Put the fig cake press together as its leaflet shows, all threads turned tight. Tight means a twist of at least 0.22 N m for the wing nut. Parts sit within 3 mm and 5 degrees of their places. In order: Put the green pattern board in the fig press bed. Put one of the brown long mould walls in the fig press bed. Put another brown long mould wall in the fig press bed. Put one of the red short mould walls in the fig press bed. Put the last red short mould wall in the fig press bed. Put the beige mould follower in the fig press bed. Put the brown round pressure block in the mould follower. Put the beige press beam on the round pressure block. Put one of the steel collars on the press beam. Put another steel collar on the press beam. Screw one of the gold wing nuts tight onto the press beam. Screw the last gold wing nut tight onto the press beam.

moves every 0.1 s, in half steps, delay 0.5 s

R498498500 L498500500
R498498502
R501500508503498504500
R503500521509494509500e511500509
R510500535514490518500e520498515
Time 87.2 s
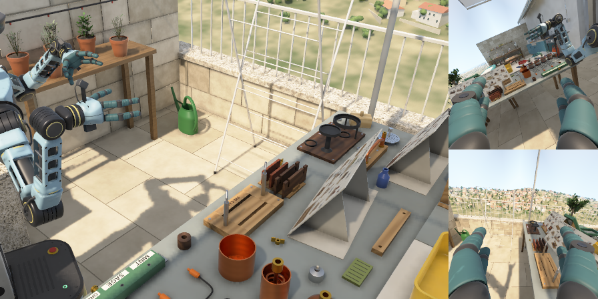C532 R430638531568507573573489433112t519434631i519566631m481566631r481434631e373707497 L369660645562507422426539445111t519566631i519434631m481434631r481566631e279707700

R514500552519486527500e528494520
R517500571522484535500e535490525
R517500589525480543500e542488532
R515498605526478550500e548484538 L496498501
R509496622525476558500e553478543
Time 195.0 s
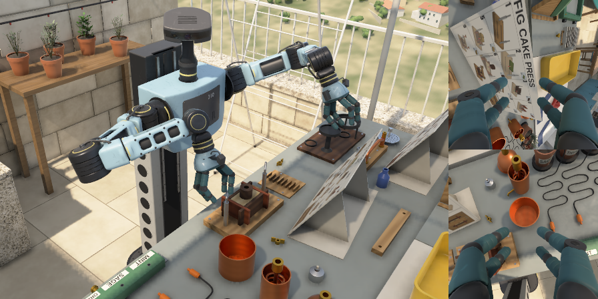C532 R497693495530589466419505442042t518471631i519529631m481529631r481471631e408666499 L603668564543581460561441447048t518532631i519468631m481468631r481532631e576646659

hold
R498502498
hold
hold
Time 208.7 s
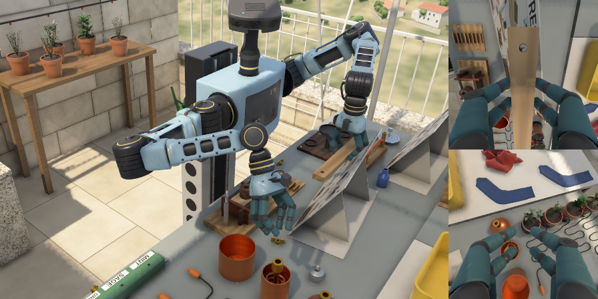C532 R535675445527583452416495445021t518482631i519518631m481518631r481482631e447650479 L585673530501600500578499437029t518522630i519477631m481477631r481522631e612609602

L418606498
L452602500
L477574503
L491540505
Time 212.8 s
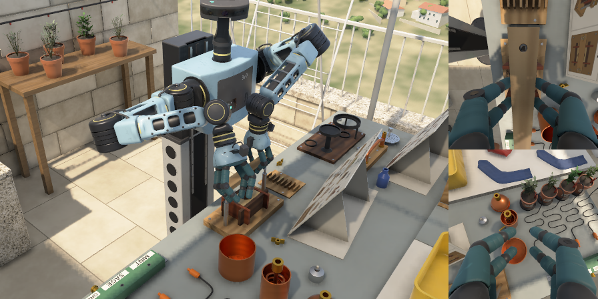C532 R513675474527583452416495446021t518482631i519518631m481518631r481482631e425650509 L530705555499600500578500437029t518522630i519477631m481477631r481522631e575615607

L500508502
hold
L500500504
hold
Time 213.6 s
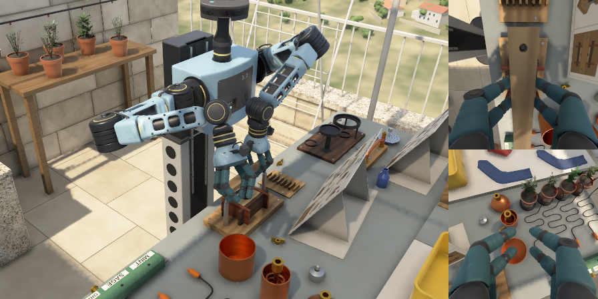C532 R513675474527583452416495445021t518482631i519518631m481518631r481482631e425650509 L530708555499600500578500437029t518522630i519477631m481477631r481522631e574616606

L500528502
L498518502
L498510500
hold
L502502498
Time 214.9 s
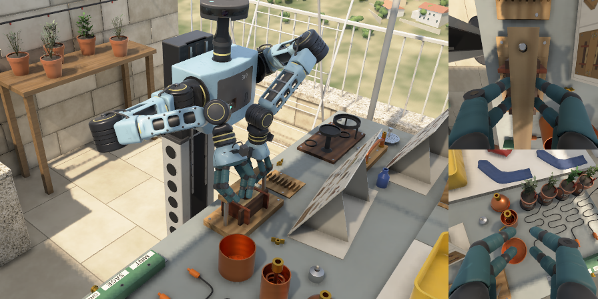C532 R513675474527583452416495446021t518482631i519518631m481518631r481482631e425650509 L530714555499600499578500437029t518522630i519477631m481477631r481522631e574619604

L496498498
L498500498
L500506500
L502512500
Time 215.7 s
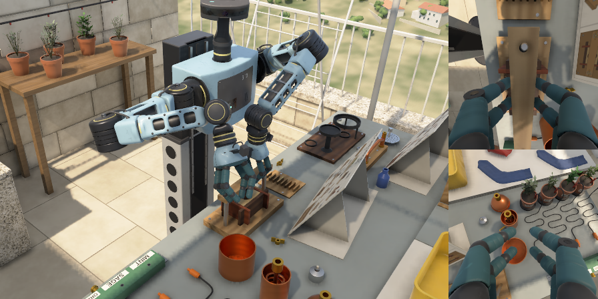C532 R513675475527583452416495445021t518482631i519518631m481518631r481482631e425650509 L530715555499600500578500437029t518522630i519477631m481477631r481522631e573619603

hold
hold
hold
Le524528499
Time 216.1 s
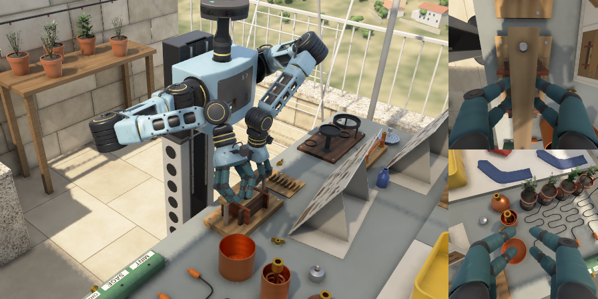C532 R513675474527583452416495446021t518482631i519518631m481518631r481482631e425650509 L530718555499600500578500437029t518522630i519477631m481477631r481522631e573620602

Le548560500
Le564586504
L500500502i500537480m500538478r500464480e562602506
Le552610506
Le539618507
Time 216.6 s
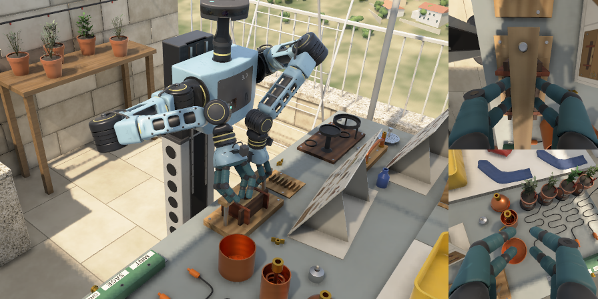C532 R513675474527583452416495445021t518482631i519518631m481518631r481482631e425650509 L530719555499600500578500437029t518522630i519477631m481477631r481522631e574621602

Re502500498 Le531622512
Lt500478492i500538479r500463479e519618512
Lm500539477r500462479e507584509
hold
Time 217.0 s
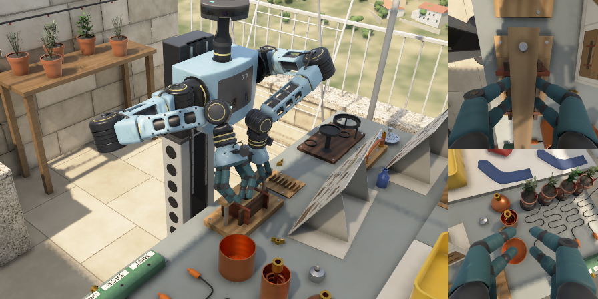C532 R513675474527583452416495445021t518482631i519518631m481518631r481482631e425650509 L530719555499600500577500437029t518523630i519477631m481477631r481522631e584638603

L500498502498500500500
hold
hold
L500500502t500481494i500533484m500534483r500467484
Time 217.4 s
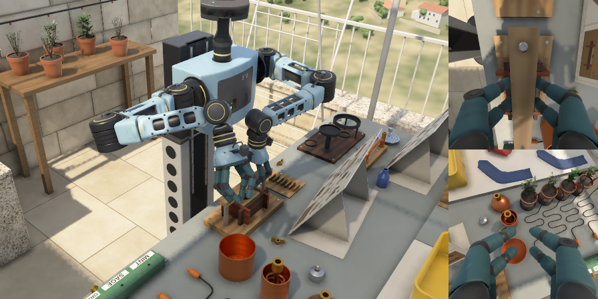C532 R513675474527583452416495445021t518482631i519518631m481518631r481482631e425650509 L530719555499600500578500437029t518523630i519477631m481477631r481523631e588657605

Lt500492498i500515495m500515495r500485495
Lt500501500i500499500m500499500r500501500
Lt500503500i500497500m500497500r500503500
Lt500504500i500496500m500496500r500504500
Lt500505500i500495500m500495500r500506500
hold
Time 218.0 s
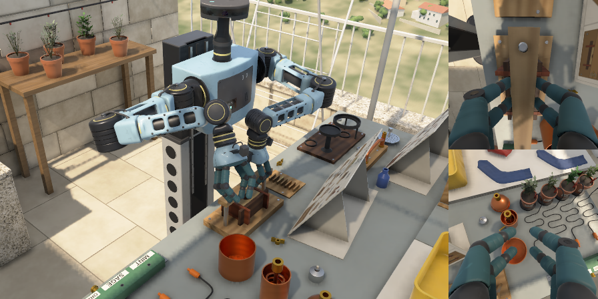C532 R513675474527583452416495446021t518482631i519518631m481518631r481482631e425649509 L530719555499600499578500437032t518524631i519476631m481476631r481524631e588658605

Lr500503500
L500496504
L500472504
L503442506
L527422524496500500500
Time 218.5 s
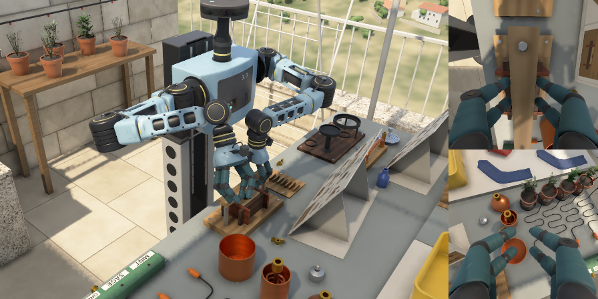C532 R513675474527583452416495446021t518482631i519518631m481518631r481482631e425649509 L530719555499600499578500437042t518529631i519471631m481471631r481530631e588658605

L558416550494500499500
L589434580490500499500
L604458600488500499500
L609482612490500497500
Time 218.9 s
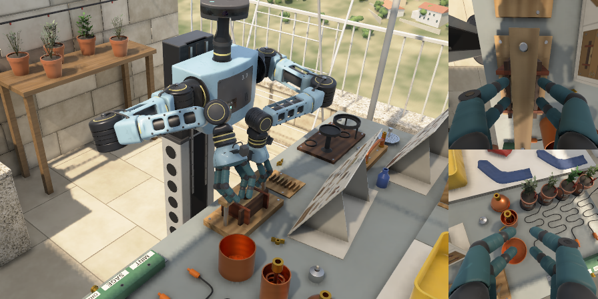C532 R513675474527583452416495445021t518482631i519518631m481518631r481482631e425649509 L530715555499600499578500437043t518530631i519470631m481470631r481530631e589657605

L608496618495500495500
L606504622502500496500
L604508622508500497500
L603510624514500500500
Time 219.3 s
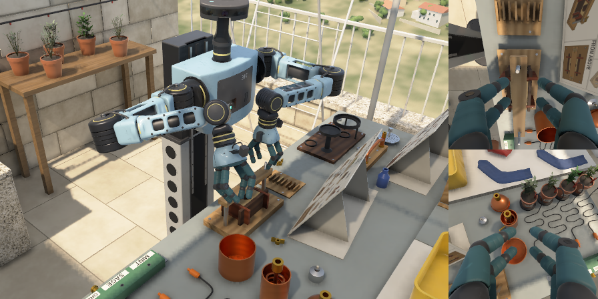C532 R513675474527583452416495445021t518482631i519518631m481518631r481482631e425649509 L545702568499600492578495437043t518530631i519470631m481470631r481530631e601651620

L601512624518500502500
L601512628516500502500
L599512629
L597510629
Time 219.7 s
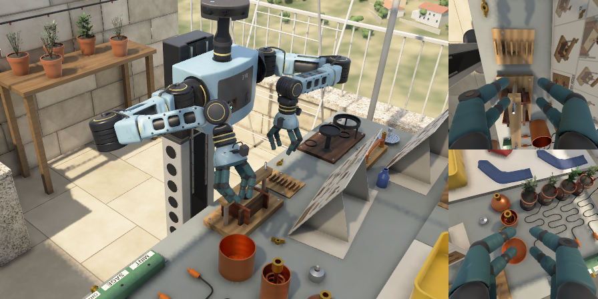C532 R513675474527583452416495445021t518482631i519518631m481518631r481482631e425649509 L562702586501600491577493437043t518530631i519470631m481470631r481530631e610652649

L594510631
L592510633
L590512634
L588512636501500492500e378488602
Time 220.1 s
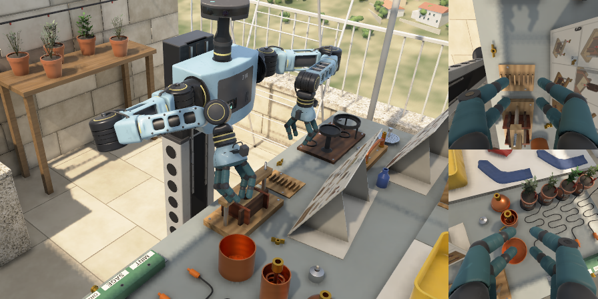C532 R513675474527583452416495445021t518482631i519518631m481518631r481482631e425649509 L580704607500600498578499437043t518530631i519470631m481470631r481530631e605653680

L586510638500500482500e375490581
L581510639503500472500e372494571
R498498502 L579510639506498465500e379492551
L577512641511498461500e386490538
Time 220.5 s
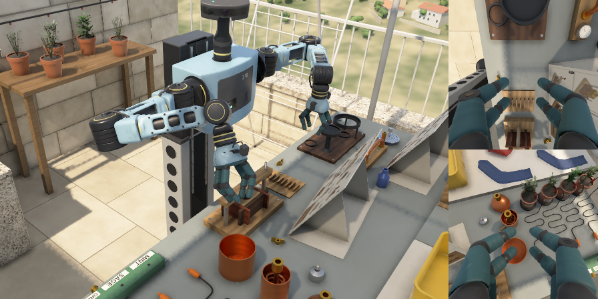C532 R513675475527583452416495445021t518482631i519518631m481518631r481482631e425649509 L596706630499600499577500437043t518530631i519470631m481470631r481530631e587651706

L575510640515498460500e398488526
L573510642519498464500e420486514
L573510642522498472500e442490509
L573512644515498492500e473490503
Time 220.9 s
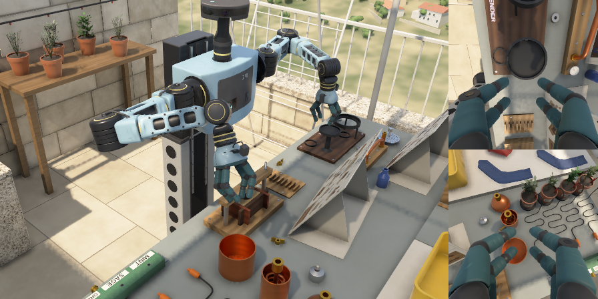C532 R513675475527583452416495445021t518482631i519518631m481518631r481482631e425650509 L611708653512599499577490437043t518530631i519470631m481470631r481530631e565649719

L572514646509498511500e510498497
L572518646501500526500e537502495
L569528644494500533500e560506489
L563548639490500535500e577512483
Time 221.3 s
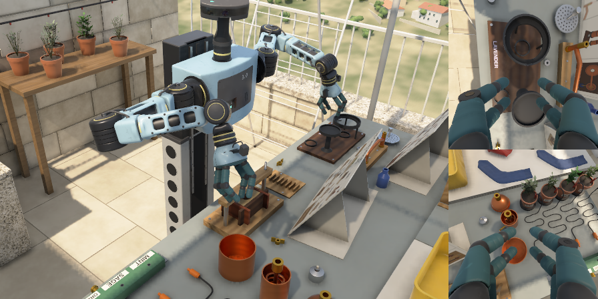C532 R513675475527583452416495445021t518482631i519518631m481518631r481482631e425649509 L626710680533594509574480436043t518530631i519470631m481470631r481530631e550647723

L556568632488500531500e588520477
L544590612489500525500e592524471
L529610590489500521500e590524461
L516608563e575522463
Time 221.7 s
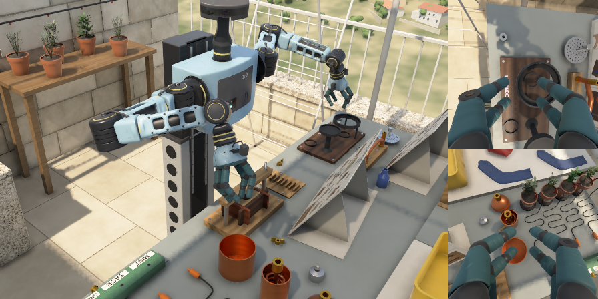C532 R513675475527583452416495445021t518482631i519518631m481518631r481482631e425649509 L638714705518598508577491436043t518530631i519470631m481470631r481530631e555647722

L507594539499500506500e555520467
L501560520
L497530510
hold
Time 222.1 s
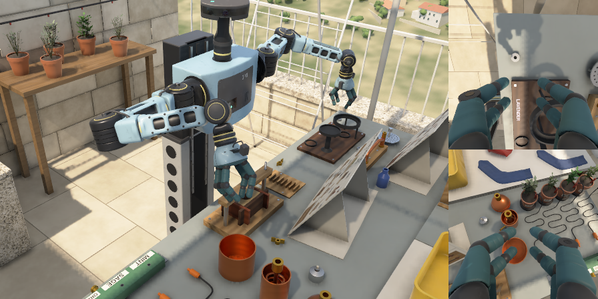C532 R513674475527583452416495445021t518482631i519518631m481518631r481482631e425650509 L645728722503600500577498437043t518530631i519470631m481470631r481530631e570651717

hold
L498498502
hold
hold
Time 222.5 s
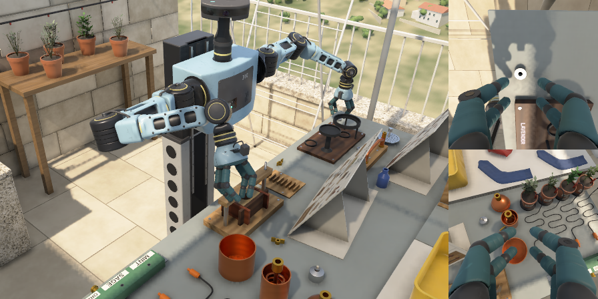C532 R513674475527583452416495445021t518482631i519518631m481518631r481482631e425650509 L646741726500600499577500437043t518530631i519470631m481470631r481530631e578654713

hold
L498498498
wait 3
L494516501i500501500m500501500r500498500
L490534503t500492498i500513497m500513497r500486497
L492544503t500496500i500504500m500504500r500496500
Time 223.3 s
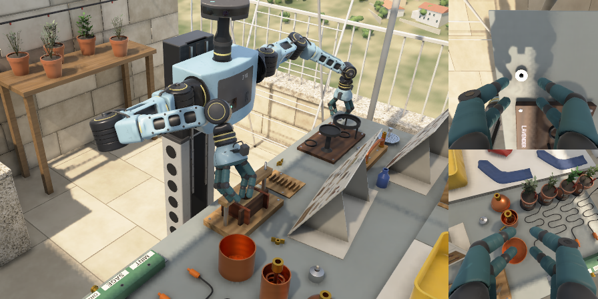C532 R513675475527583452416495446021t518482631i519518631m481518631r481482631e425650509 L646741726500600500577500437043t518530631i519470631m481470631r481530631e578654713

L496542503t500490498i500515496m500516496r500485496
L498526502t500502501i500499501m500499501r500501501
L498512502t500502501i500497501m500496501r500504501
Li500493502r500507502
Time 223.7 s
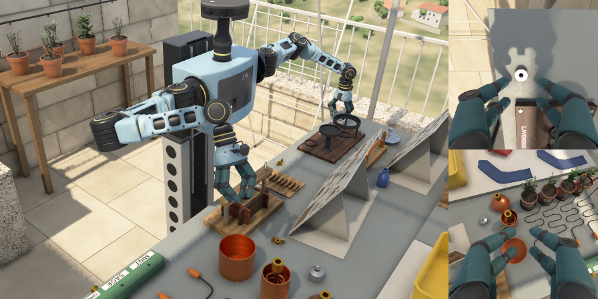C532 R513675475527583452416495445021t518482631i519518631m481518631r481482631e425650509 L645744726500600500577500437039t518528630i519473630m481473631r481527631e579654713

hold
Lt500502501m500496501r500504501
Lt500497501i500503501m500503501r500497501
hold
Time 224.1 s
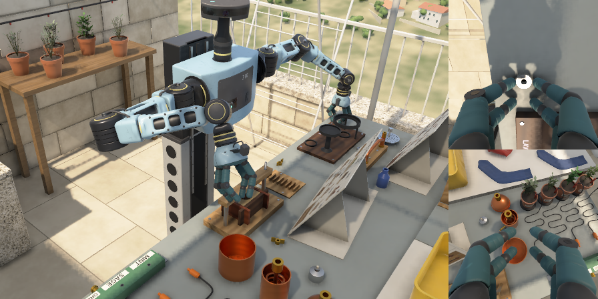C532 R513675475527583452416495445021t518482631i519518631m481518631r481482631e425650509 L645749727500600500577500437028t518523630i519479630m481479630r481521630e581655711

Lt500496500r500496500
Lt500494500i500505500m500505500r500495500
Lt500494500i500505500m500505500r500495500
Lm500505500
Lt500489496i500517494m500518494r500483494
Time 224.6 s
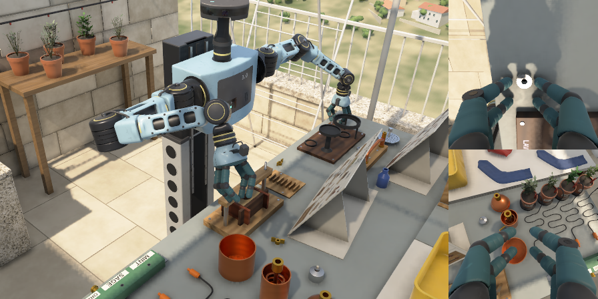C532 R513675475527583452416495446021t518482631i519518631m481518631r481482631e425650509 L645749727500600500577500437029t518523631i519478631m481477631r481522631e581655711

Lt500481492i500527487m500527487r500474487
L498498500t500484493i500523489m500521490r500479490
L498472498t500488496i500519493m500508497r500492497
L501436492498504500500t500491497i500514495m500503499r500497499
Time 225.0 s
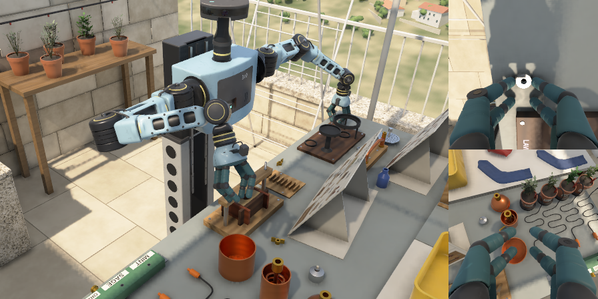C532 R513675475527583452416495446021t518482631i519518631m481518631r481482631e425650509 L645749727500600500577500437021t518519631i519482631m481481631r481517631e581655711

L501398476500508500500t500493498i500512496m500500501r500499500
L500374454500514500500t500494499i500510497m500498501r500501501
L495374425500520500500t500496500i500507498m500496502r500504502e454484527
L488386400500522500500t500497500i500506499m500495502r500505502e460490517
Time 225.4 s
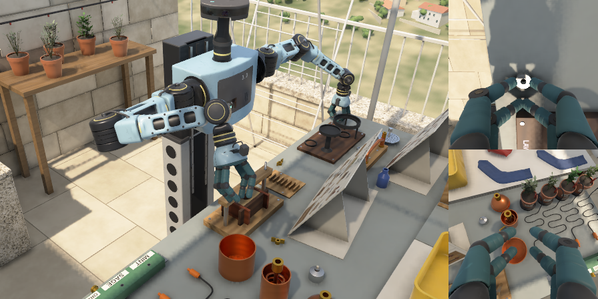C532 R513675475527583452416495446021t518482631i519518631m481518631r481482631e425650509 L645747727500600500577500437017t518516630i519483631m481493627r481505627e580655711

L479408378500524500500i500505499m500495502r500505502e472494513
L469428363500526500500t500498499i500504499m500496501r500505501e481494508
L460450356500526502500i500503499m500496501r500504501e494498503
L452464351498528502500
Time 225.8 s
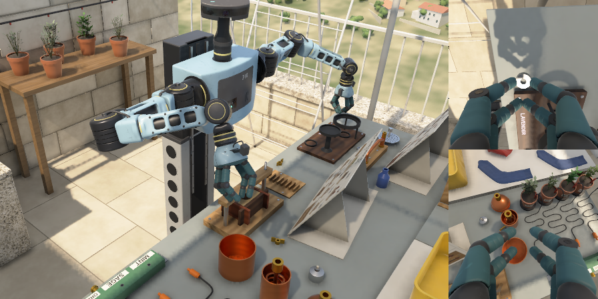C532 R513674475527583451416495446021t518482631i519518631m481518631r481482631e425650509 L645727717500600500571500430018t518517631i519483631m481490629r481507628e572651716

L446474350498530502500i500502499
L442480352498530502500t500499499m500498500r500502500
L436482353498532502500
L432482354498532502500t500498500i500505499m500501500r500499500
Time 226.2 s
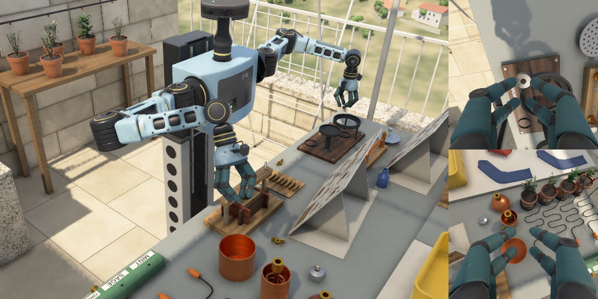C532 R513675475527583451416495446021t518482631i519518631m481518631r481482631e425650509 L641716697501600501561500421019t518518631i519482631m481486630r481512630e568650718

L427482356498532502500t500495499i500509498m500506499r500495499e547506476
L423484359498532502500t500491497i500514495m500511496r500489496e554510469
L418482363498534502500t500490497i500515495m500511496r500489496
L414482364498534500500t500493498i500510496m500504498r500496498
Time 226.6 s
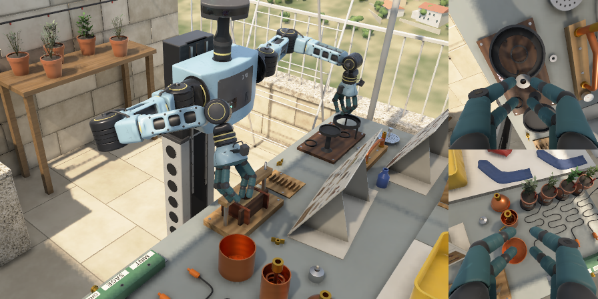C532 R513675475527583451416495446021t518482631i519518631m481518631r481482631e425649509 L632712671500600501546500411020t518518631i519482631m481484630r481514630e571650717

L408482367498534500500t500495499i500508497m500498501r500502501
L404484369498534502500t500496499i500506498m500495502r500505502
L401484373498532502500t500497499i500505498m500495502r500505502
Re500500498 L397482376500532502500t500498499i500504499m500495502r500505502e584502390
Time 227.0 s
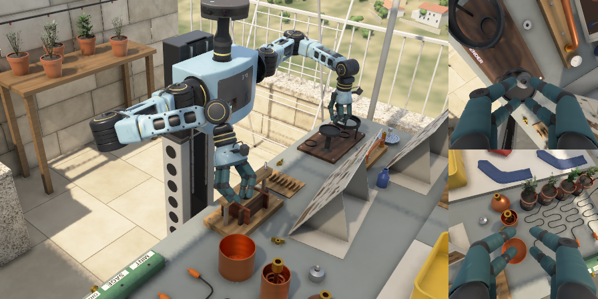C532 R513675475527583452416495446021t518482631i519518631m481518631r481482631e425650509 L619709647500600500528500404017t518517631i519483631m481492628r481506628e580651712

L392482382500532502500i500503499m500496501r500504501e580498375
L387482385500532502500m500497501r500503501e574494362
L385484389498530502500t500498500i500503499m500497501e559494348
L383482391498530502500m500499500
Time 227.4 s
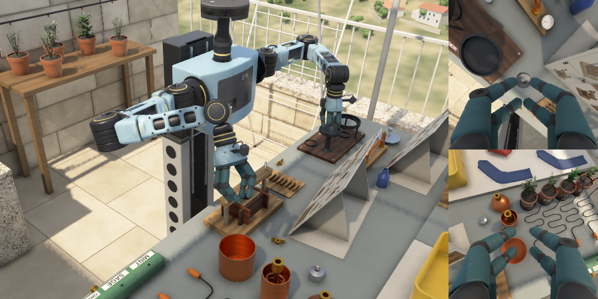C532 R513675475527583452416495446021t518482631i519518631m481518631r481482631e425650509 L604706624501600500509500400018t518517631i519483631m481489629r481510629e594652699

L378484396498528502500t500497500i500505499m500501500r500499500
L374484399498528502500t500497499i500504499m500501500
L371486403498526500500t500498499m500499500r500501500
L368488409498526500500i500503499
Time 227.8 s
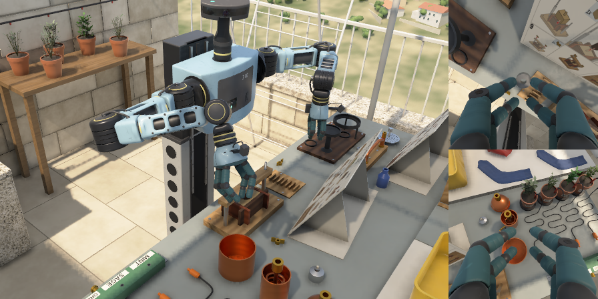C532 R513675475527583451416495446021t518482631i519518631m481518631r481482631e425650509 L583703601500600501488501401019t518518631i519482631m481485631r481513630e607652676

L365496417498522502500e450490338
L368504429498520502500i500502499
L389518452498516502500i500503499
L419528474498512502500t500497499i500505498m500502499r500498499
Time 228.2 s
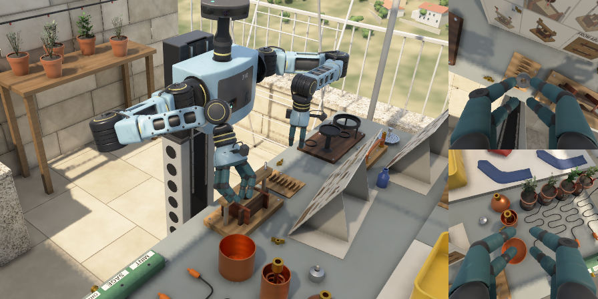C532 R513675474527583452416495446021t518482631i519518631m481518631r481482631e425650509 L561700583501600501472501404019t518518631i519482631m481485630r481513630e610651645

L455526490t500496499i500507498m500503499r500497499
Lm500504499r500496499
Lt500495499i500508498m500504499r500496499
Li500507498
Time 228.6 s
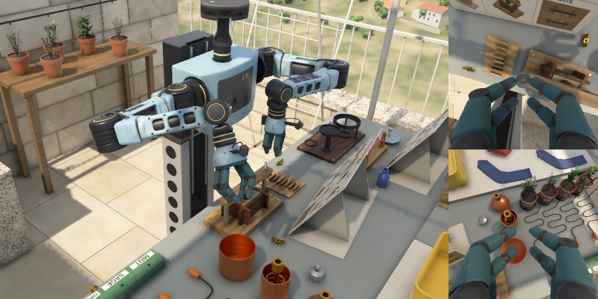C532 R513675474527583452416495446021t518482631i519518631m481518631r481482631e425650509 L542701571501600501462501408019t518518631i519482631m481484630r481514630e601649620

Lt500497499i500506498m500499500r500501500
Li500504499r500502501
Lt500498499m500497501r500503501
L500500504i500503499m500497501r500503501
